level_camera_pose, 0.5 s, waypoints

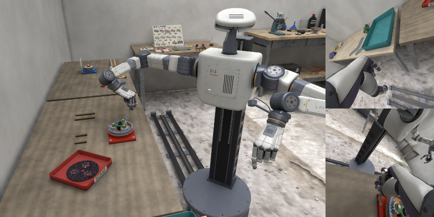R -188 614 1286, 11 99 -1, 98 -11 -16, 0, tips 15 43 124, 23 53 125, 6 52 125, -10 41 61, -22 40 55. L 333 542 693, 0 100 0, 66 0 76, 32, tips 15 -14 124, 15 -79 126, 6 -43 74, -9 -40 66, -21 -39 60. Base. Camera 705, 0 44 90, 100 1 0
R453654572511599499598489484000t500500500i500500500m500500500r500500500l500500500 L583636423500600500566500576032t500500500i500500500m500500500r500500500l500500500 B500500500

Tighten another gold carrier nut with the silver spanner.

R453658575508600499598492481000t500503499i500499500m500498499 Lt500501500
